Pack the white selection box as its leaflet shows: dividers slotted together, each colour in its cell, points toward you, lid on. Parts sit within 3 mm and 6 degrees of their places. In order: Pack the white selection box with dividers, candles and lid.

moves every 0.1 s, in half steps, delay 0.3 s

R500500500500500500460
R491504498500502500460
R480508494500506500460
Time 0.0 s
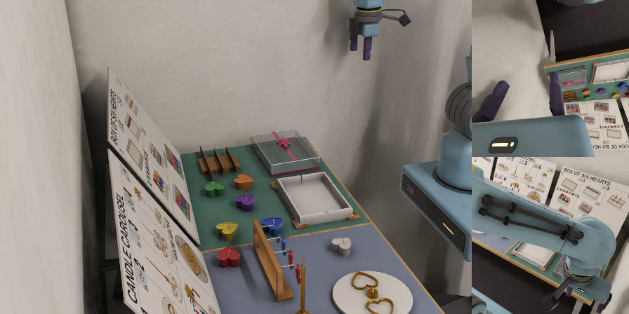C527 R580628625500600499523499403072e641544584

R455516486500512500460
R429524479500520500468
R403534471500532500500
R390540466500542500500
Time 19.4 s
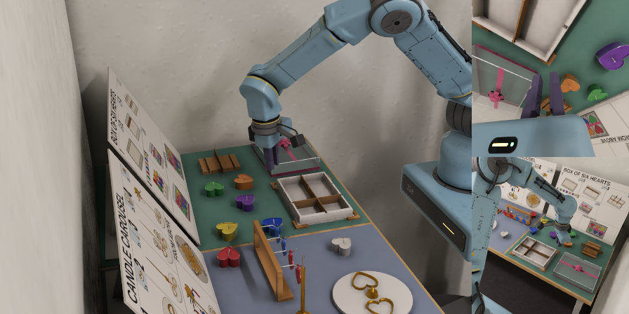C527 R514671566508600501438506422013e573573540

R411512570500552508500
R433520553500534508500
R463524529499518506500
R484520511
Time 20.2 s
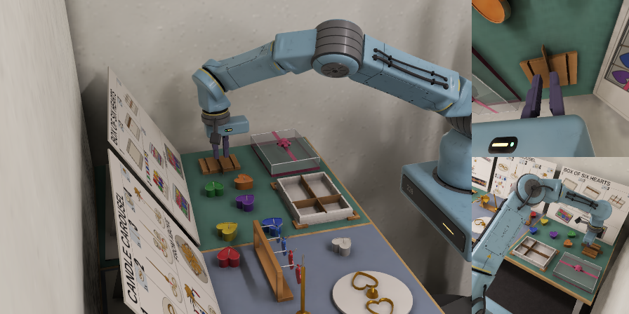C527 R484676588501600499403501478013e549597551

hold
hold
R500512498
R499522496500502500500
R502524498
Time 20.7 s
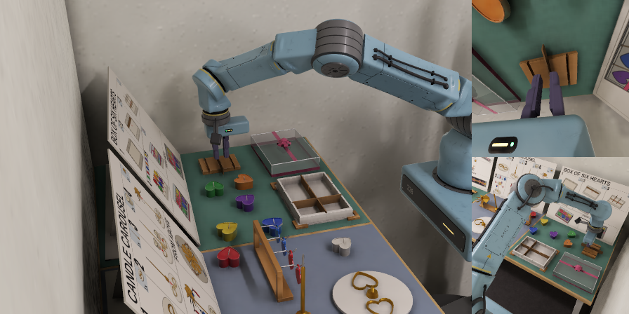C527 R485676588500600499403500477013e549597551

R506518499500500500487
hold
hold
R500500500
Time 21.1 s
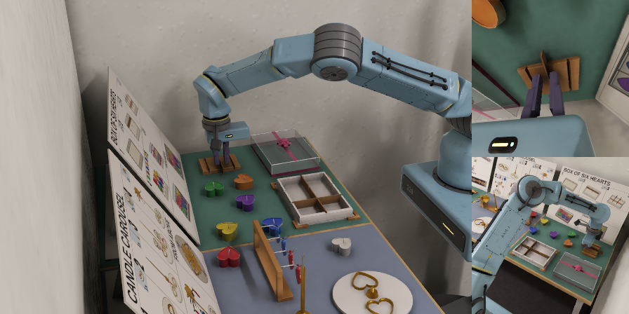C527 R485680588501600499402500478013e549599550

hold
hold
R500498500
R500490500
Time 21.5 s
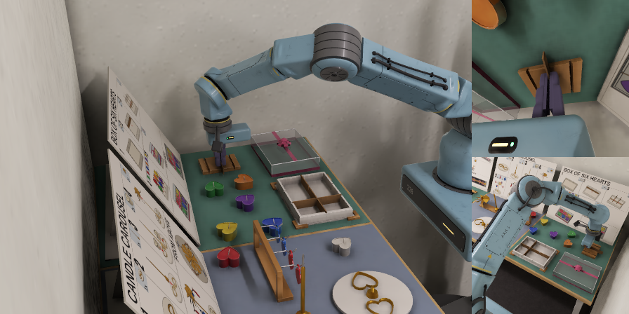C527 R485681588500600499403500478001e549599550

R500478500
R504460497500492500500
R513448492500480500500
R543452471500458500500
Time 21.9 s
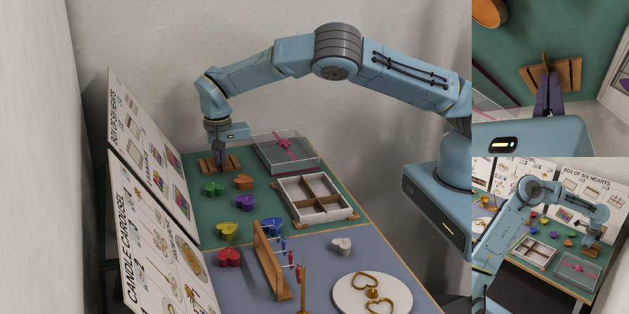C527 R485679588500600499403500478001e549598550

R576466451500436500500e566422471
R599482441500422500500
R608496435500410498500
R608500435500406498500
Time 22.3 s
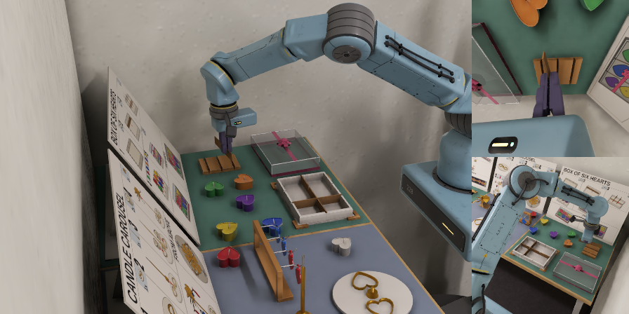C527 R492670584500600499410500456001e555589549

R609500433500404498500
R609498433502408500500
R607500433500416500500
R597508441500434498500
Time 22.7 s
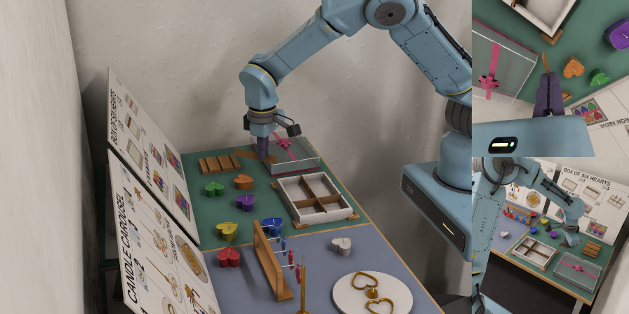C527 R515669570500600499458499409001e573571546

R579518453500450498500
R547526469500472500500
R524526485
R507518497
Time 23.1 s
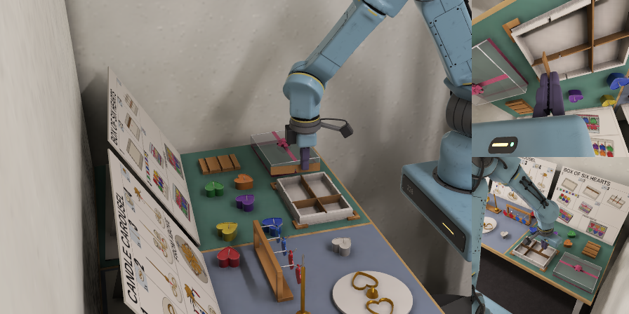C527 R537670557500600499514499401001e589559549

hold
hold
hold
hold
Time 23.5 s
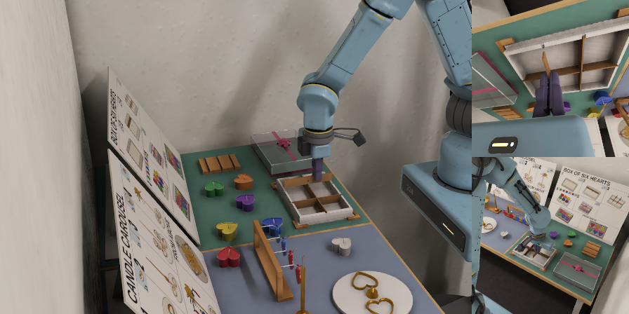C527 R542674554500600499522499403001e590559548

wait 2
R502504502
R504510501
R502514502500498500500
R500514502
R500516502e488510490
R500520500e486512488
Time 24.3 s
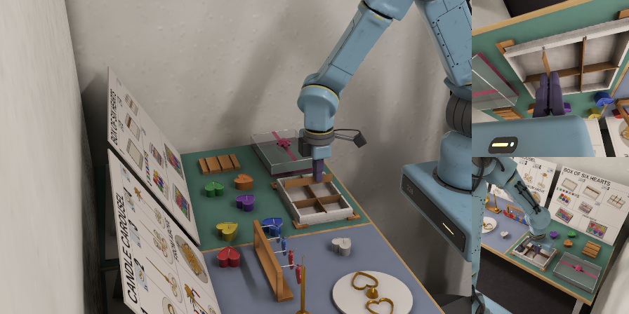C527 R543675554500600499522499402001e590559548

R500520498e485510495
R500518500
hold
hold
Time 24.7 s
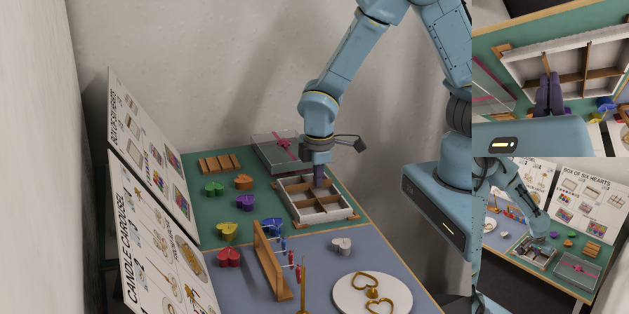C527 R543679554500600499523499403001e587561547

R500502500
hold
R500502500500500500510
R500502500500500500507
hold
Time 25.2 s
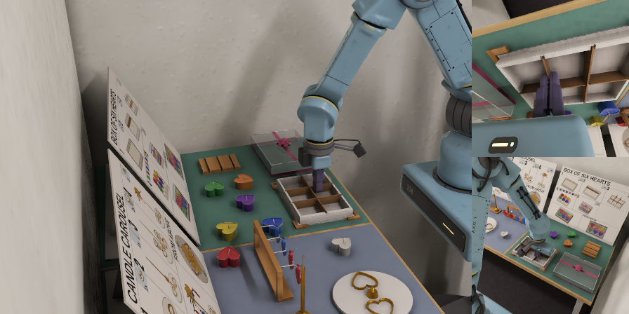C527 R543681554500600499523499403001e585562547

hold
R500498500
R500488500
R498474498500498500500
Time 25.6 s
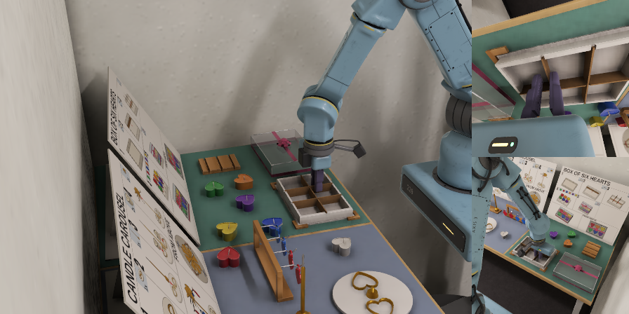C527 R543681554500600499523499403013e585562547

R484456499500488500500
R461448499500474500540
R425462504500462500540
R397484505500454498540
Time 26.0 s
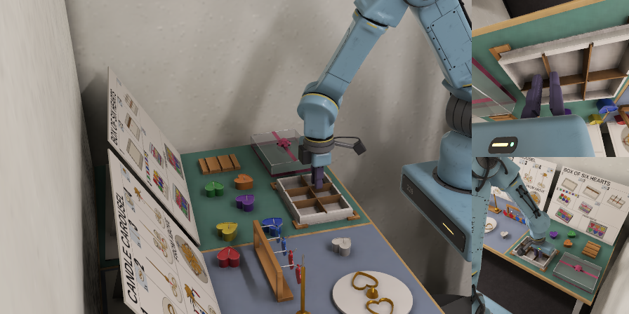C527 R542679554500600499523499403013e587561547

R383498506500448498537
R383500506500446500500
R381502506500446500500
R383504506500450500500e427558514
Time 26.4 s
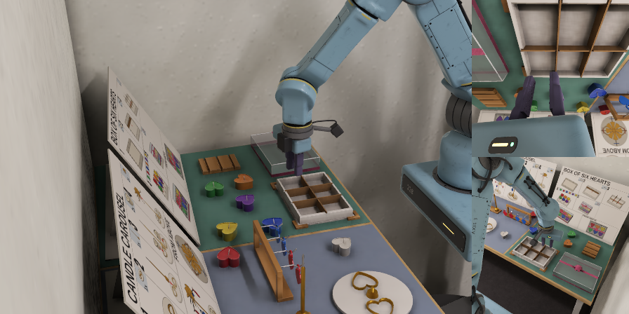C527 R527671555500600499548499412032e583562550

R395510506498460502500e435558512
R417516501498472502500
R447520502500484500500
R476522501500492500500
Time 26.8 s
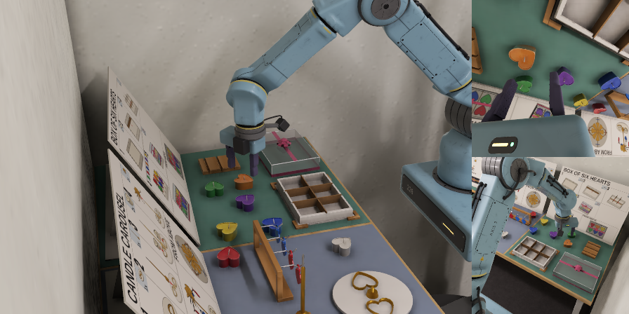C527 R502670556501600500578499438056e567573553

R492516500
hold
hold
hold
